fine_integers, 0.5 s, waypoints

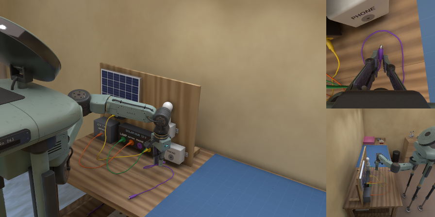R 725 -114 66, 14 9 -99, -32 -94 -13, 11. Base. Camera -329 -792 809, 79 50 -36, 56 -83 6
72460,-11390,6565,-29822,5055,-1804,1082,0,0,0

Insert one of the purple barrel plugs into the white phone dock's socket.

76375,-11578,5670,-29975,2,-1584,0,-5,-6,0
